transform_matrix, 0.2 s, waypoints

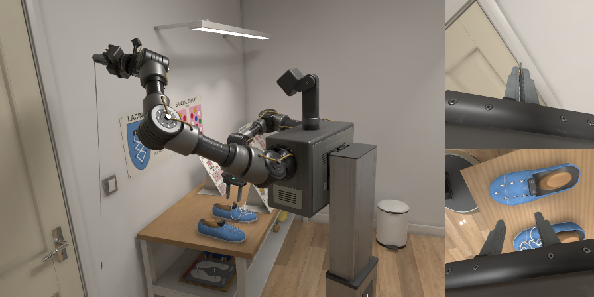R 493 -24 203, 6 14 -99, 96 27 10, 50. L 600 513 905, 93 31 20, 35 -60 -72, 4. Base. Camera -526 1071 852, 68 -69 -25, -73 -68 -7
right matrix: -0.285 0.957 0.064 0.493 0.951 0.273 0.141 -0.024 0.118 0.101 -0.988 0.203; gripper: 0.050
left matrix: 0.098 0.354 0.930 0.600 -0.739 -0.600 0.306 0.513 0.666 -0.718 0.203 0.905; gripper: 0.004
base: 0.000 0.000 0.000

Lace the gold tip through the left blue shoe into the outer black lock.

right matrix: -0.285 0.956 0.065 0.491 0.951 0.273 0.144 -0.026 0.120 0.103 -0.987 0.204
left matrix: 0.098 0.356 0.929 0.599 -0.740 -0.599 0.307 0.509 0.666 -0.718 0.205 0.907; gripper: 0.000
base: 0.000 0.000 0.001
